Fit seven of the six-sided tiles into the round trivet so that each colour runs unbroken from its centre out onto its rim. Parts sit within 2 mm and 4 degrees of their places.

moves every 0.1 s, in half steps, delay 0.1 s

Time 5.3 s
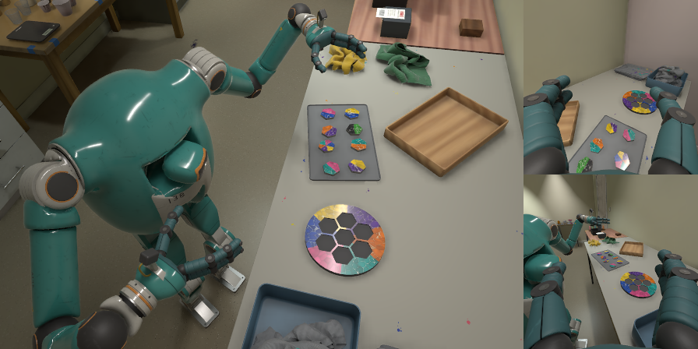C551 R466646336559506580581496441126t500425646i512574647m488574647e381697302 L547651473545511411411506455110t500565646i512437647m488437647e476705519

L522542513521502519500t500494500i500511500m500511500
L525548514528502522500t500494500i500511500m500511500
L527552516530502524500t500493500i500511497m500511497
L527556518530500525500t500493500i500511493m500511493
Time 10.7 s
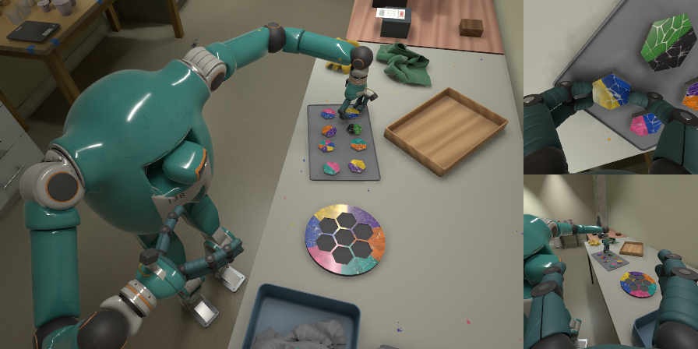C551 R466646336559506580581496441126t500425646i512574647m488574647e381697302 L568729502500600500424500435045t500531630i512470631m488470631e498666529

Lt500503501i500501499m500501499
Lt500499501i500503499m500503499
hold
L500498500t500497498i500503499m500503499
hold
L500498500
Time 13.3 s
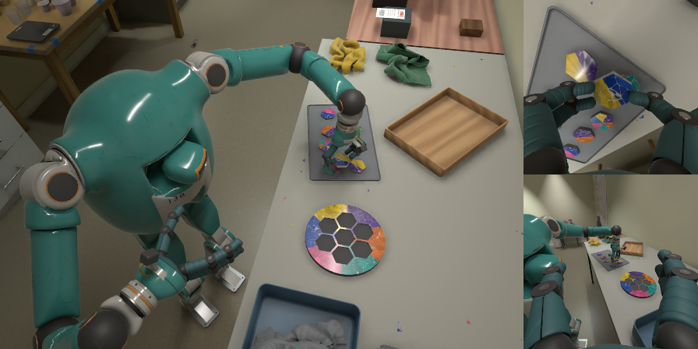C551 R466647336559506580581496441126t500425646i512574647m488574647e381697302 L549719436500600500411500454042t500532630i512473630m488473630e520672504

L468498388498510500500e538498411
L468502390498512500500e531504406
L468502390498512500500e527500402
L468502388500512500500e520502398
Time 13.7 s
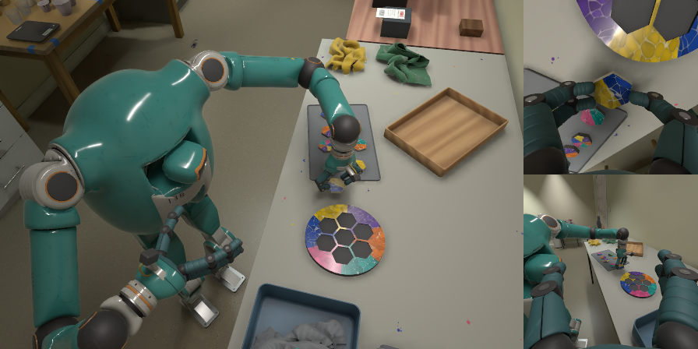C551 R466647336559506580581496441126t500425646i512574647m488574647e381697302 L542719412500600500408500462042t500532630i512473630m488473630e528672484

L470504400500510500500
L474504417498508500500
L482504440498506500500
L490504461
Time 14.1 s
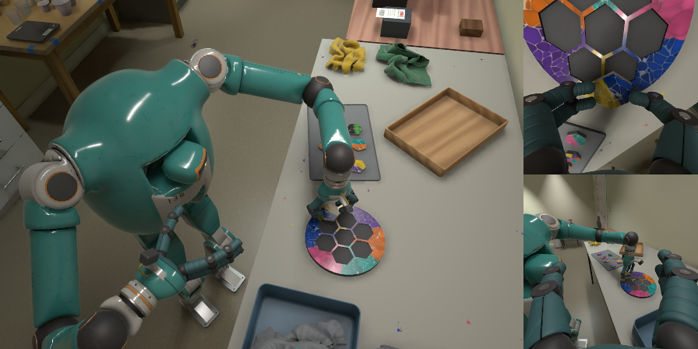C551 R466647336559506580581496441126t500425646i512574647m488574647e381696302 L536720392500600501405500469042t500532630i512473630m488473630e531673463

L493504481500502500500
L497502494
hold
L500500500498500498500
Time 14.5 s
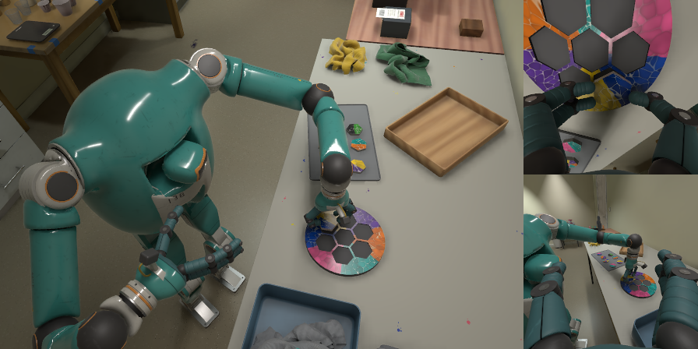C551 R466646336559506580581496441126t500425646i512574647m488574647e381696302 L534721385500600501404500471042t500532630i512473630m488473630e530674458

L500500500
L502500500500500500500
hold
L500500500
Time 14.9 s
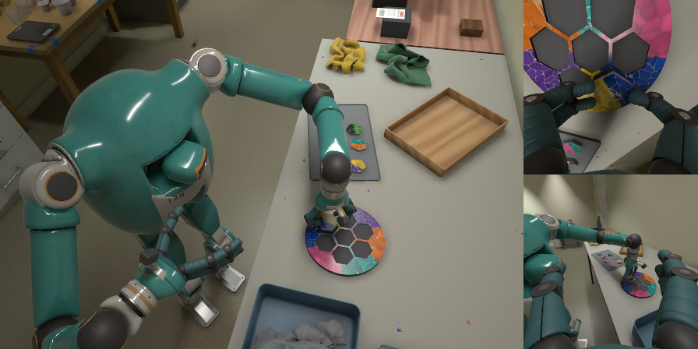C551 R466646336559506580581496441126t500425646i512574647m488574647e381696303 L534721385500600500404500471042t500532630i512473630m488473630e530674458

hold
L500502502
L505508505500500502500
L505514505
L505520505500500502500
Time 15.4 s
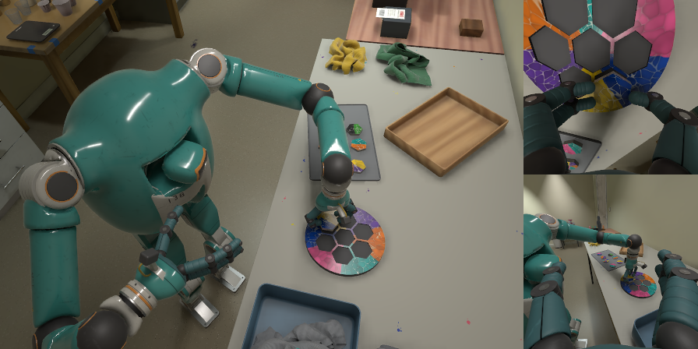C551 R466646336559506580581496441126t500425646i512574647m488574647e381696303 L535722385499600500404499471042t500532630i512473630m488473630e530674458

L502520502
L500518500
L500514500
L500512500
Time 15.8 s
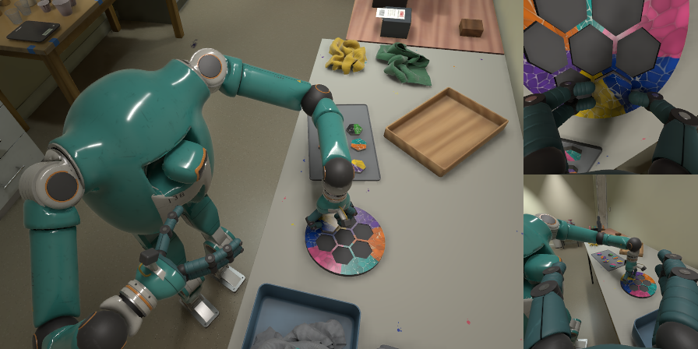C551 R466646336559506580581496441126t500425646i512574647m488574647e381696303 L535726386499600500404499471042t500532630i512473630m488473630e530676459

L500510500
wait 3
L500500500t500496499i500503499m500503499
Lt500500501i500501500m500501500
L500498500t500502502i500498500m500498500
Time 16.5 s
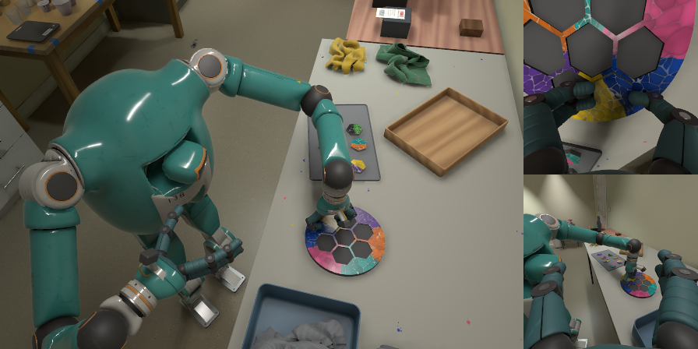C551 R466647336559506580581496441126t500425646i512574647m488574647e381696303 L535727386499600500404499471042t500532630i512473630m488473630e529677459

L500496500t500503504i500497500m500497500
L500490500t500503504i500496500m500496500
L500482502t500501500i500495503m500495503
L504478510500498500500t500499498
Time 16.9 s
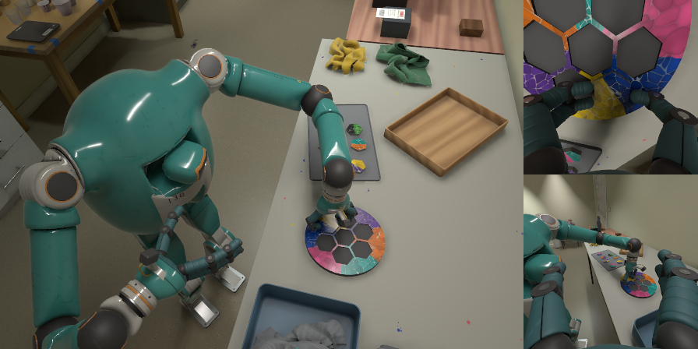C551 R466646336559506580581496441126t500425646i512574647m488574647e381697303 L535726386499600500404499471047t500535634i512470630m488470631e530676459

L509478521500496500500t500499498i500497502m500497502
L519482540500492500500t500500499m500499500
L526486559500488500500
L535492581500484500500
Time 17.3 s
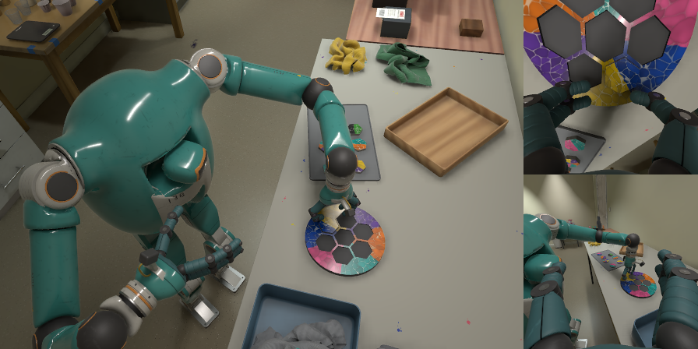C551 R466646336559506580581496441126t500425646i512574647m488574647e381696303 L538721392499600500406499467050t500534632i512466633m488467633e530674464

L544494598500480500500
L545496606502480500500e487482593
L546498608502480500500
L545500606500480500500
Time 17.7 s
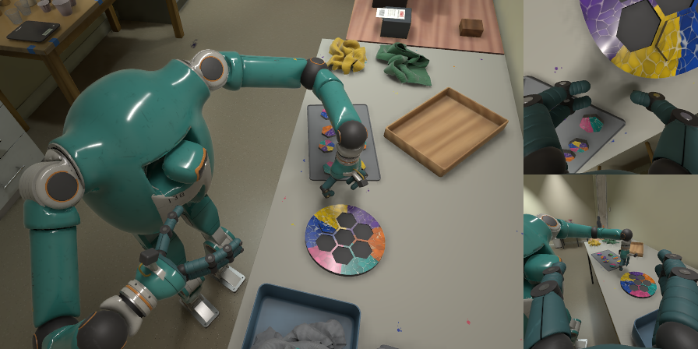C551 R466647336559506580581496441126t500425646i512574647m488574647e381697303 L547720413499600500411499454051t500535632i512466633m488466633e529670482

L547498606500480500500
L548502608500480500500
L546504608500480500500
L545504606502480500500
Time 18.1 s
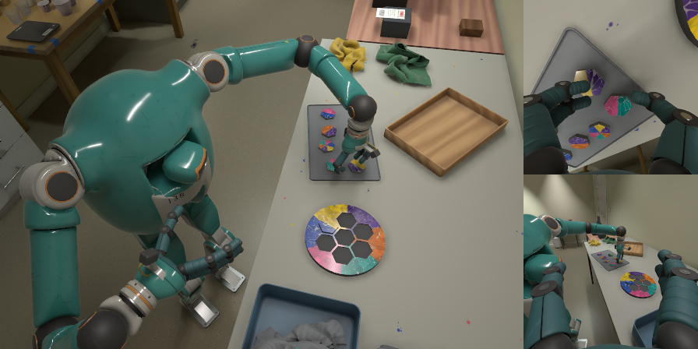C551 R466646336559506580581496441126t500425646i512574647m488574647e381697302 L557720437499600500420499441051t500535632i512466633m488466633e523662501

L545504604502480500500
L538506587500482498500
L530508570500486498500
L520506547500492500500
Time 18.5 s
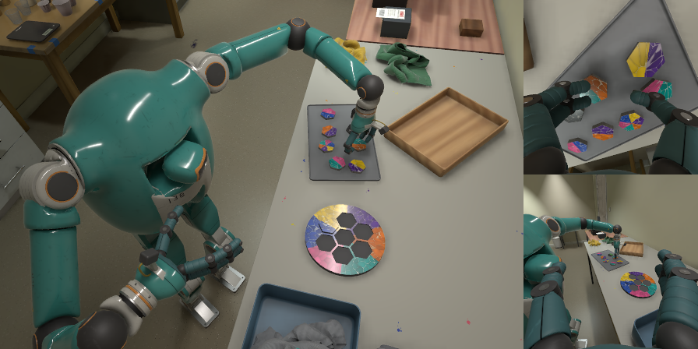C551 R466646336559506580581496441126t500425646i512574647m488574647e381697302 L566721457500600500429500430051t500535632i512466633m488466633e517654512

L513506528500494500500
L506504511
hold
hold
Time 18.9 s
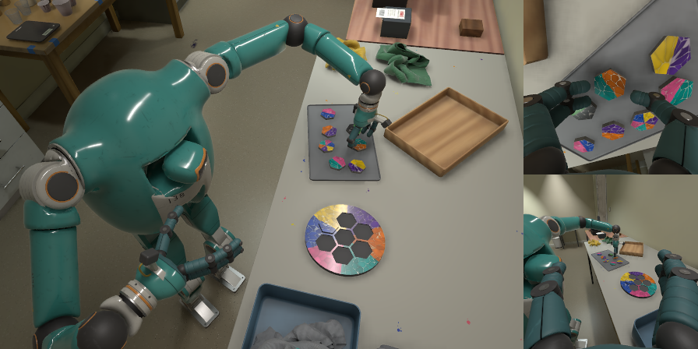C551 R466646336559506580581496441126t500425646i512574647m488574647e381697302 L569722463500600500431500427051t500535632i512466633m488466633e516652514

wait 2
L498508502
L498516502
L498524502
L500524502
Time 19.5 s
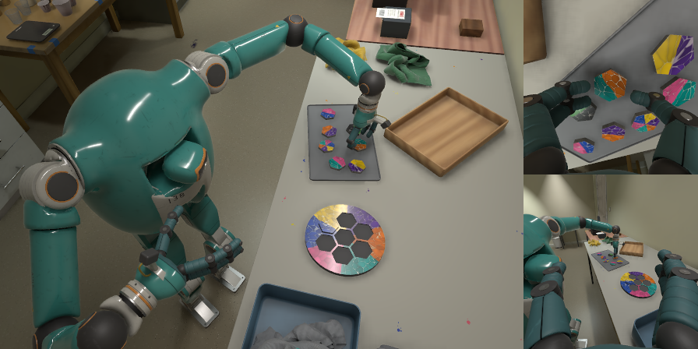C551 R466646336559506580581496441126t500425646i512574647m488574647e381697302 L568724463500600500431500427051t500535632i512466633m488466633e516652514

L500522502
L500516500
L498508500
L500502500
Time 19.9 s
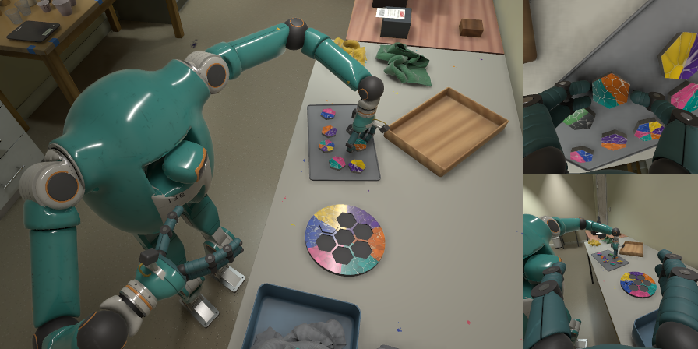C551 R466646336559506580581496441126t500425646i512574647m488574647e381697302 L568729463500600500431500427051t500535632i512466633m488466633e516655514

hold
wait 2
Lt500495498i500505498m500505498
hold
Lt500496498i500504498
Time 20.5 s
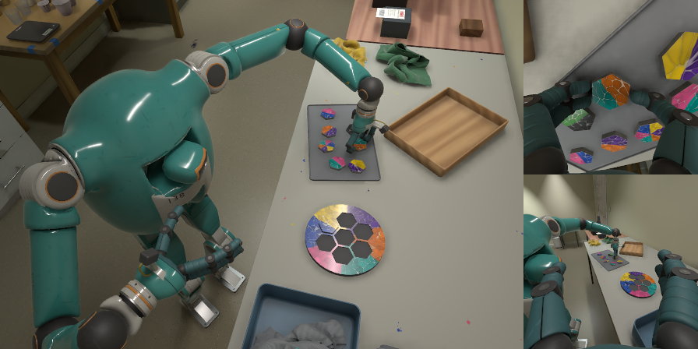C551 R466646336559506580581496441126t500425646i512574647m488574647e381697302 L568729463500600500431500427049t500534631i512467633m488467632e516655514

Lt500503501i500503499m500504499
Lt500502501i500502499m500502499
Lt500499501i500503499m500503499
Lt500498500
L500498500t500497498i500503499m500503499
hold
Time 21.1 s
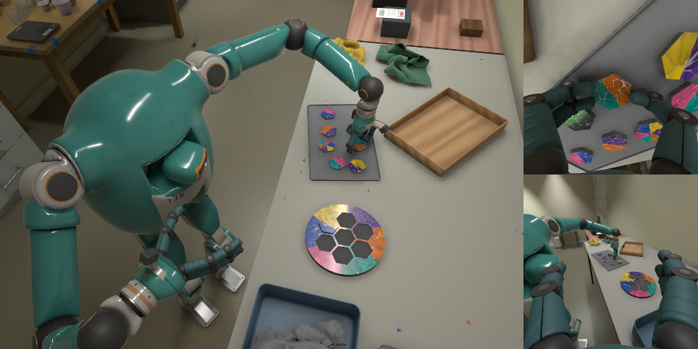C551 R466646336559506580581496441126t500425646i512574647m488574647e381697302 L568729463500600500431500427043t500532631i512472630m488472630e516655514

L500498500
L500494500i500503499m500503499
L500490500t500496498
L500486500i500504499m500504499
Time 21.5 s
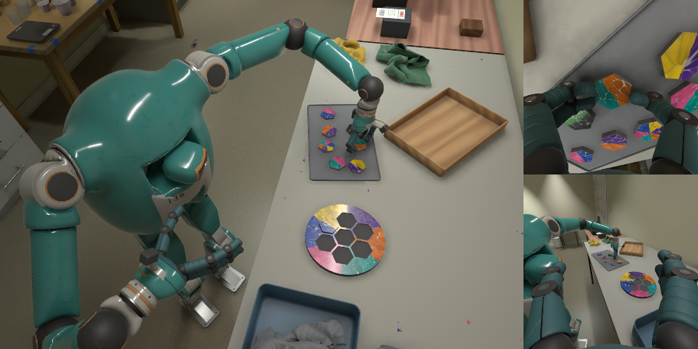C551 R466646336559506580581496441126t500425646i512574647m488574647e381697302 L568728463500600500431500427042t500532630i512473630m488473630e516654514

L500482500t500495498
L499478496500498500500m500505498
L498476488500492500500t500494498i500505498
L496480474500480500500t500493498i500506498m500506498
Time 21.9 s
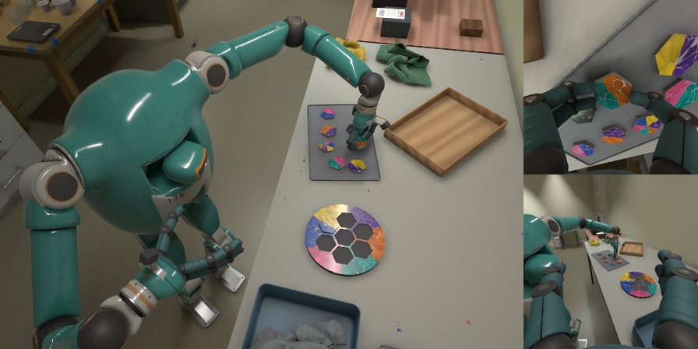C551 R466646336559506580581496441126t500425646i512574647m488574647e381697302 L568724463500600500432500427042t500532630i512473630m488473630e516652514

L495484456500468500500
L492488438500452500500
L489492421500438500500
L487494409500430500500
